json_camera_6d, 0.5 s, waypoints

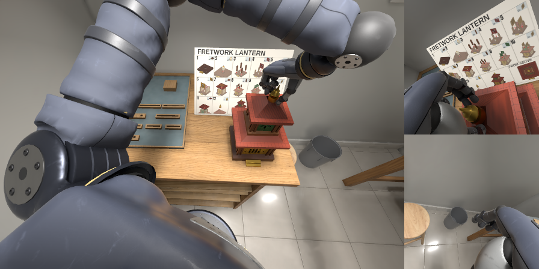R 512 3 282, 0 56 83, 57 -68 46, 96, tips 15 -12 123, 21 106 124, 4 106 125, -13 107 122, -28 104 102. L 215 -117 447, 0 56 83, 32 79 -53, 34, tips 15 -22 125, 24 -71 125, 7 -71 126, -10 -40 66, -21 -39 59. Base. Head 35 56. Camera 590, 0 -56 -83
{"right": {"position": [0.512, 0.003, 0.282], "rotation": [-0.818, -0.477, 0.321, 0.575, -0.678, 0.457], "gripper": 0.096, "thumb": [0.015, -0.012, 0.123], "index": [0.021, 0.106, 0.124], "middle": [0.004, 0.106, 0.125], "ring": [-0.013, 0.107, 0.122], "little": [-0.028, 0.104, 0.102]}, "left": {"position": [0.215, -0.117, 0.447], "rotation": [0.949, -0.264, 0.175, 0.317, 0.788, -0.528], "gripper": 0.034, "thumb": [0.015, -0.022, 0.125], "index": [0.024, -0.071, 0.125], "middle": [0.007, -0.071, 0.126], "ring": [-0.010, -0.040, 0.066], "little": [-0.021, -0.039, 0.059]}, "base": [0.000, 0.000, 0.000], "head": [0.613, 0.978]}

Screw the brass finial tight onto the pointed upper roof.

{"right": {"position": [0.512, 0.003, 0.281], "rotation": [-0.818, -0.477, 0.321, 0.575, -0.679, 0.457], "gripper": 0.096, "thumb": [0.015, -0.012, 0.123], "index": [0.021, 0.106, 0.124], "middle": [0.004, 0.106, 0.125], "ring": [-0.013, 0.107, 0.122], "little": [-0.028, 0.104, 0.102]}, "left": {"position": [0.215, -0.116, 0.446], "rotation": [0.659, -0.623, 0.421, 0.752, 0.545, -0.370], "gripper": 0.034, "thumb": [0.014, -0.022, 0.125], "index": [0.024, -0.071, 0.125], "middle": [0.007, -0.071, 0.126], "ring": [-0.010, -0.040, 0.066], "little": [-0.021, -0.039, 0.059]}, "base": [0.000, 0.000, 0.000], "head": [0.610, 0.977]}
